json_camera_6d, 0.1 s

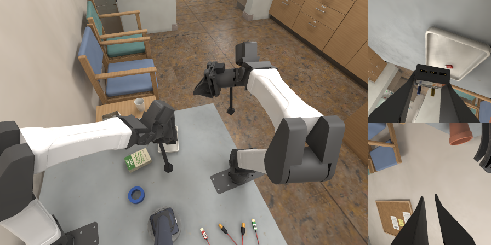R 46 -114 636, -91 -2 42, -29 75 -60, 17. L -52 59 681, 24 -6 97, -96 12 24, 39. Camera 638, 0 -61 -79
{"right": {"position": [0.046, -0.114, 0.636], "rotation": [0.308, 0.663, 0.683, -0.292, 0.749, -0.595], "gripper": 0.017}, "left": {"position": [-0.052, 0.059, 0.681], "rotation": [0.132, 0.991, 0.032, -0.962, 0.120, 0.245], "gripper": 0.039}}

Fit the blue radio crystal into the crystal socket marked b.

{"right": {"position": [0.039, -0.092, 0.628], "rotation": [0.314, 0.675, 0.667, -0.251, 0.737, -0.628], "gripper": 0.017}, "left": {"position": [-0.057, 0.068, 0.681], "rotation": [0.117, 0.990, 0.077, -0.984, 0.105, 0.141], "gripper": 0.029}}
